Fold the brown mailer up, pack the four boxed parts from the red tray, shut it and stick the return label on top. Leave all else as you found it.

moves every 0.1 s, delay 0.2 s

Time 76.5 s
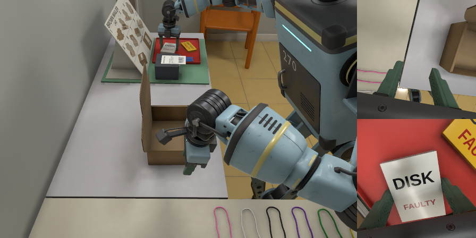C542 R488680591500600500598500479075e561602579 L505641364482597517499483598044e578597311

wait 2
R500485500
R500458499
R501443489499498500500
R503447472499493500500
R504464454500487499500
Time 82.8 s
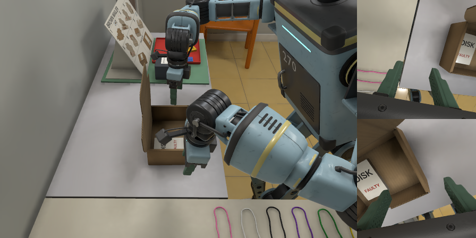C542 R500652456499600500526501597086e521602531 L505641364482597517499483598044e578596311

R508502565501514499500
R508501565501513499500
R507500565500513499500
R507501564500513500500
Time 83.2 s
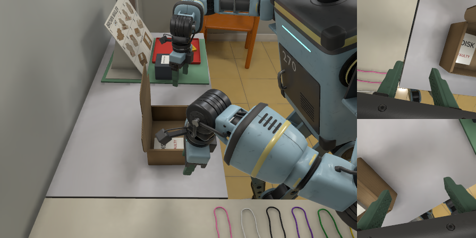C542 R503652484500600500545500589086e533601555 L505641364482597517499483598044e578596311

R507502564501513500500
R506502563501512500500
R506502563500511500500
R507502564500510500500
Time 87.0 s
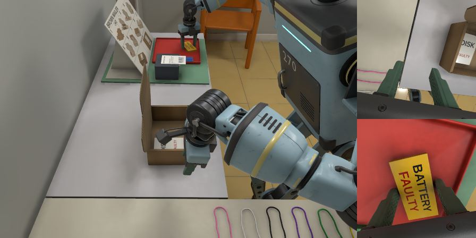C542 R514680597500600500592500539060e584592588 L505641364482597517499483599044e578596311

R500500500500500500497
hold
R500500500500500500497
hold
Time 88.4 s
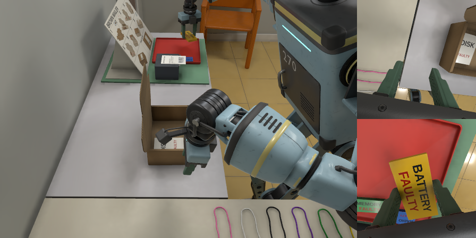C542 R513658589499600500590501543051e589588589 L505641364482597517499483599044e578596311

R492497433499488500500
R493497433499488500500
R494498433499489500500
R493498433499489500500
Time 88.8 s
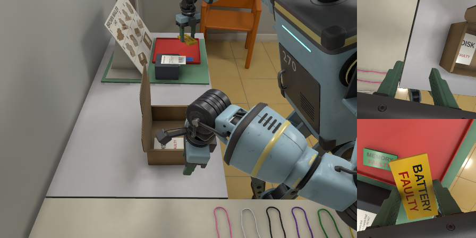C542 R511654561500600500582500558051e581590588 L505641364482597517499483599044e578596311

R492497434500489500500e461510487
R492496434500489500500e455507481
R492496434500489500500
R494498434499488500500
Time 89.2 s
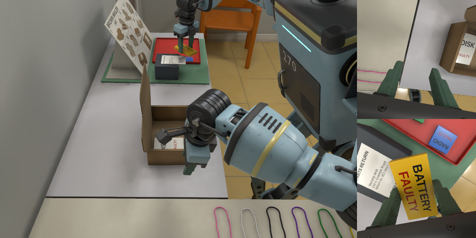C542 R508653533500600500571500571051e564595581 L505641364482597517499483599044e578596311

R493498434499487500500
R493498435500487500500
R493499434500487500500
R493499434499487500500e459505453
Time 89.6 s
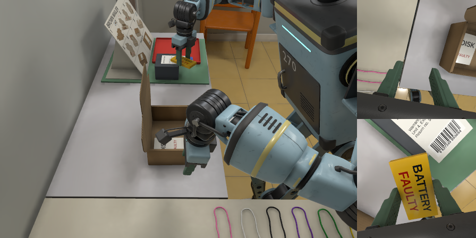C542 R505652504500600500556500583051e543600567 L505641364482597517499483599044e578596311

R493499435499486500500e462502449
R492499435500485500500e466502445
R490501434500484500500e470503441 L500500500
R486501435499483500500
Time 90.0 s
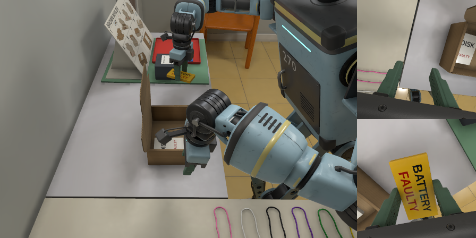C542 R502652475500600500538500592051e527602544 L505641364482597517499483599044e578596311

R483502436500481500500
R481507442500481501500
R482518451499483501500
R486520467499487501500
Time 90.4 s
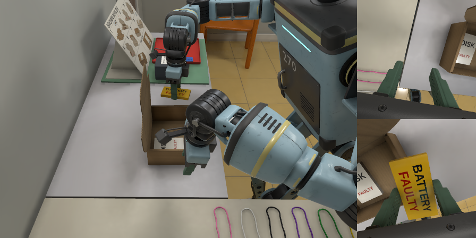C542 R496653447501600501513499599051e518602518 L505641364482597517499483599044e578596311

R493511485
hold
R500500501500500500500
hold
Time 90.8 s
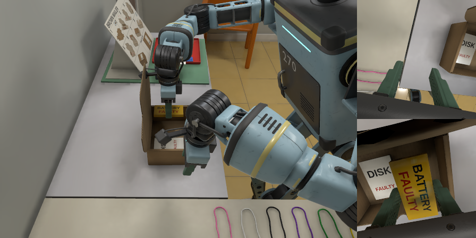C542 R491659435500600500498500600051e518604508 L505641364482597517499483599044e578596311

hold
R500518501
R500535501
R500540501
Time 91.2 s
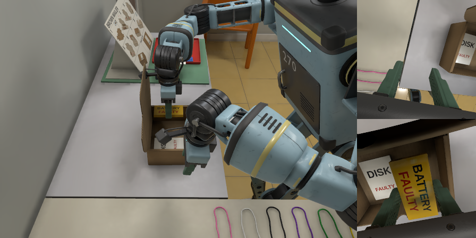C542 R491659435500600500498500600051e518605508 L505641364482597517499483599044e578596311

R500534500
R501528500
R500521500
R500516500
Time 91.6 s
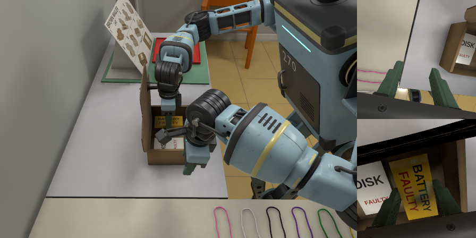C542 R491676436500600500498500600051e520613507 L505641364482597517499483599044e578596311

R500512501
R500507500
hold
hold
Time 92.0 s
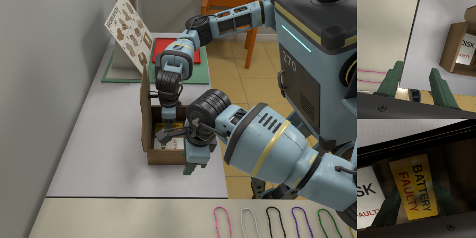C542 R491682436500600500498500600052e520615507 L505641364482597517499483599044e578596311

hold
R500501500500500500511
hold
R500501500
hold
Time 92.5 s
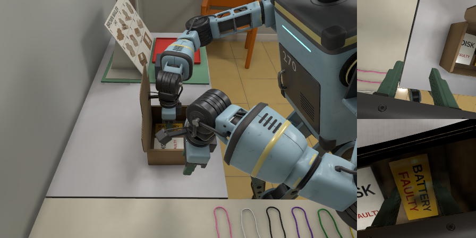C542 R491682436500600500498500600062e520615506 L505641364482597517499483599044e578596311

R500495500
R500472500
R500447500
R501435504500502500500
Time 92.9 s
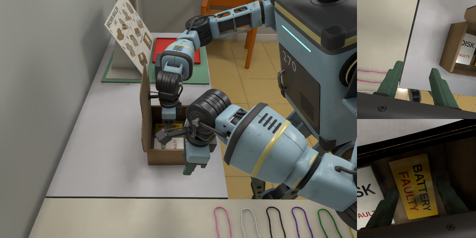C542 R491677436500600500498500600062e520613507 L505641364482597517499483599044e578596311

R504440511500505500500
R511459529500514500500
R518482548500522499500
R517494560500525499500
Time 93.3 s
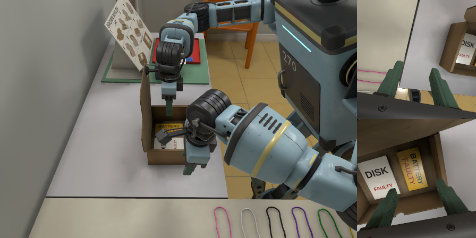C542 R494653442499600500508500600062e518602515 L505641364482597517499483598044e578596311

R513499565500526499500
R506501566500525499500
R499502566500524500500
R495502567500523500500
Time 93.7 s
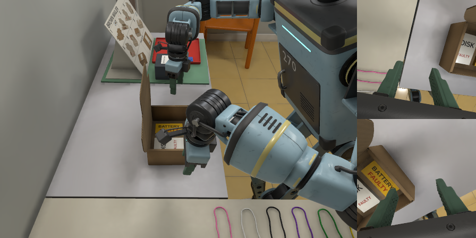C542 R499652469500600500543500590062e525602541 L505641364482597517499483598044e578596311

R494502567500522499500
R493502567500520499500
R493502566501519500500e534491538
R493503565501517500500
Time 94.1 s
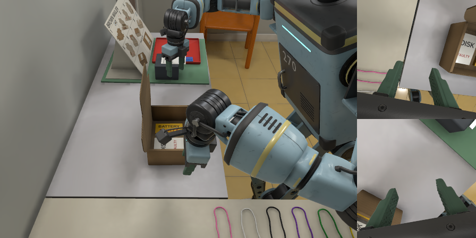C542 R496652498500600499570500571062e539601562 L505641364482597517499483598044e578596311

R493504566500516500500
R493505566500516500500
R493504566501516500500
R493503566501516500500
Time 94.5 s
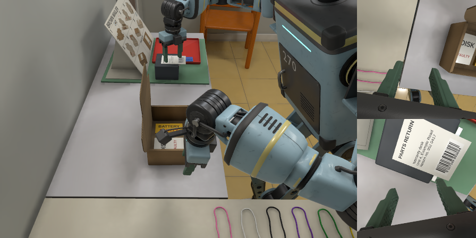C542 R493654526500600499586500551062e553598575 L505641364482597517499483598044e578596311

R493504566500516500500
R493505566500516500500
R494509563501515500500
R496529544501514500500
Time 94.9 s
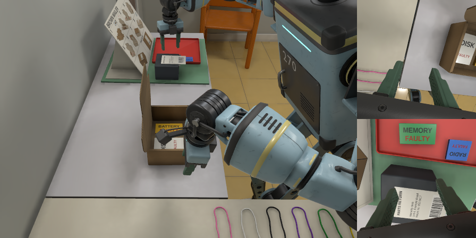C542 R490656555500600499596500529062e562596581 L505641364482597517499483598044e578596311

R497545525501513500500
R499535510500508500500
R499512502
R500501499
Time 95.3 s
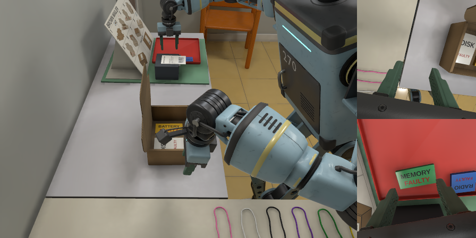C542 R488669568501600500599499511062e563599581 L505641364482597517499483599044e578596311

hold
hold
hold
R500504499500500500529
R500507499
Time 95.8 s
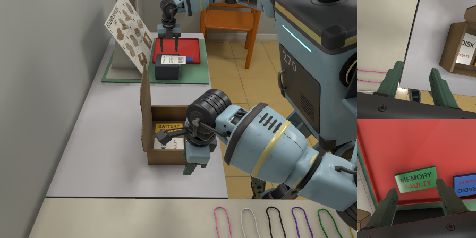C542 R488670568500600500599500511062e563599581 L505641364482597517499483599044e578596311

R500509499e498499499
R500510500
R500513500500501500500
R501517500
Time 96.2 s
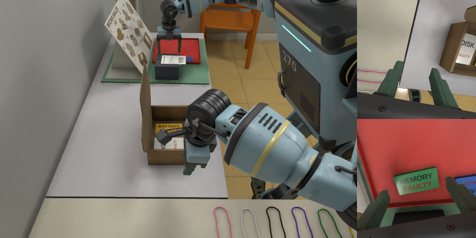C542 R488673568500600500599500511091e562599580 L505641364482597517499483599044e578596311

R500515500
R500510500
R500505500
hold
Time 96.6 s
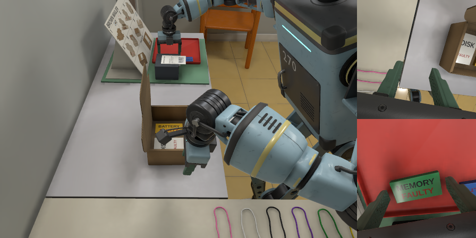C542 R488679568500600500599500510091e561601579 L505641364482597517499483599044e578596311

hold
hold
R500500500500500500497
hold
R500500500500500500497
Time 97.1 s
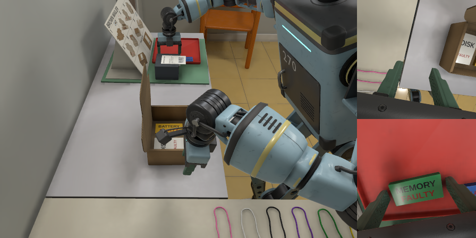C542 R488680568500600500599500510088e561602579 L505641364482597517499483599044e578596311

hold
R500500500500500500497
hold
R500500500500500500497
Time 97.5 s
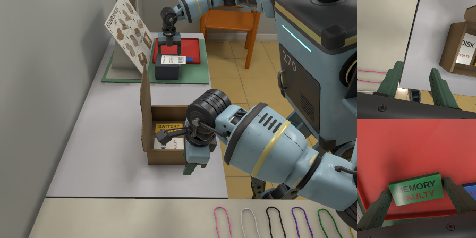C542 R488680568500600500599500510082e561602579 L505641364482597517499483599044e578596311

hold
R500500500500500500497
hold
R500500500500500500497
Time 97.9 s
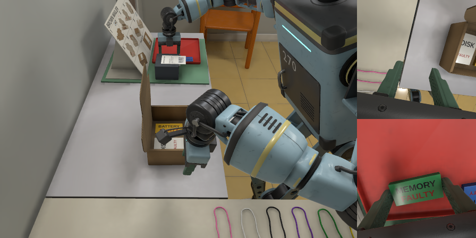C542 R488680568500600500599500510077e561602579 L505641364482597517499483599044e578596311

hold
R500485499
R500460499
R501445491500498500500
R503447477500494500500
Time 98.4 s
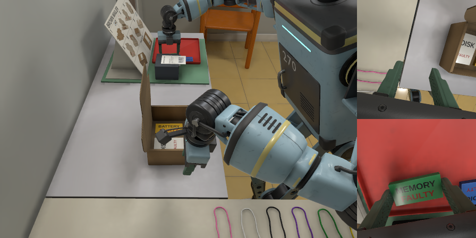C542 R488672567500600500599500510077e562599580 L505641364482597517499483599044e578596311

R504463460500489500500
R505480446500485500500
R505493439500483500500
R506497437500483500500e480502489
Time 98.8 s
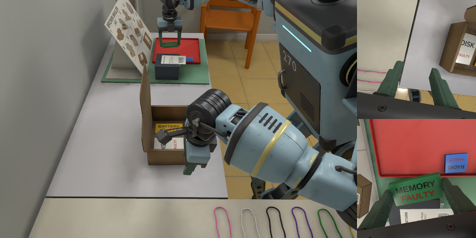C542 R490655552500600500597500525077e562596580 L505641364482597517499483599044e578596311

R507497436500483499500e475502485
R507496436500483499500e473504482
R506496436499483500500e471505479
R506497437499483500500e470504476
